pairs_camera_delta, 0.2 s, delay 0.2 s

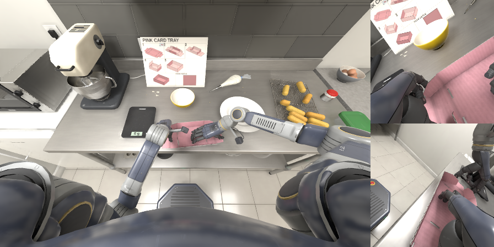R 123 96 700, -2 52 85, -99 11 -9, 96, tips 15 -37 105, 21 129 107, 4 131 108, -12 131 104, -31 125 83. L -81 53 695, 9 52 85, 11 84 -52, 49, tips 15 -3 125, 15 -91 125, 6 -44 75, -10 -40 66, -21 -39 60. Base. Head 0 58. Camera 641, 0 -53 -85

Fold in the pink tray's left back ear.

R: position x=+4 y=+5 z=+11 rotation rx=-0.3 ry=+2.9 rz=-1.3 thumb thumb_x=+0 thumb_y=+6 thumb_z=+5 middle middle_x=-3 middle_y=-16 middle_z=+8 ring ring_x=+0 ring_y=+0 ring_z=+0 little little_x=+0 little_y=+0 little_z=+0 | L: position x=+27 y=+18 z=-10 rotation rx=-0.2 ry=+0.0 rz=+0.0 thumb thumb_x=+0 thumb_y=+0 thumb_z=+0 index index_x=+1 index_y=+1 index_z=+1 middle middle_x=+0 middle_y=+0 middle_z=+0 ring ring_x=+0 ring_y=+0 ring_z=+0 little little_x=+0 little_y=+0 little_z=+0 | base forward=+0 left=+0 turn_left=+0.0
